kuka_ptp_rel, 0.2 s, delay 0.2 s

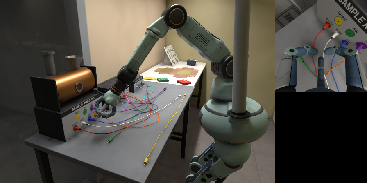R joints -33 39 100 90 -1 13, 535 365 105, 47 34 -82, 35 -92 -18, 20, tips 0 -18 132, 16 9 133, -16 9 132. Torso joints 287. Base. Camera 4 1033 534, 40 -85 -34, -91 -42 -1

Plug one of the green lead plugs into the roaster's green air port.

PTP_REL {A1 2.27, A2 -0.18, A3 1.64, A4 -3.18, A5 7.18, A6 5.65}
GRIP(20.6)
